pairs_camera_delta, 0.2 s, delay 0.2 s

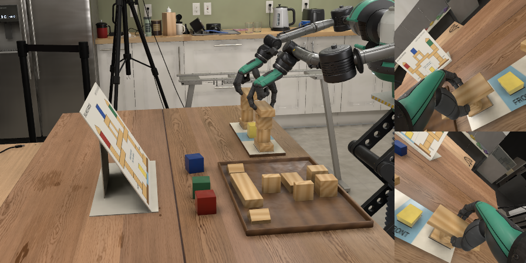R 210 -166 2058, 3 96 26, -99 5 -9, 46, tips 15 15 124, 24 76 125, 7 76 125, -10 42 56, -22 41 51. L 237 -94 1804, 2 96 26, 100 -4 8, 46, tips 16 -15 124, 24 -76 125, 6 -76 125, -10 -43 56, -22 -42 51. Base. Camera 580, -2 -96 -28

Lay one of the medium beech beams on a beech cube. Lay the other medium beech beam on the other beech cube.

R: position x=+1 y=+3 z=+2 rotation rx=+0.1 ry=+0.0 rz=+0.0 grip=+5 thumb thumb_x=+0 thumb_y=-3 thumb_z=+0 index index_x=+0 index_y=+3 index_z=+0 middle middle_x=+0 middle_y=+3 middle_z=+0 ring ring_x=+0 ring_y=+0 ring_z=+0 little little_x=+0 little_y=+0 little_z=+0 | L: position x=+0 y=+3 z=+0 rotation rx=-0.4 ry=+0.2 rz=+0.2 grip=+5 thumb thumb_x=+0 thumb_y=+3 thumb_z=+0 index index_x=+0 index_y=-3 index_z=+0 middle middle_x=+0 middle_y=-3 middle_z=+0 ring ring_x=+0 ring_y=+0 ring_z=+0 little little_x=+0 little_y=+0 little_z=+0 | base forward=+0 left=+0 turn_left=+0.0
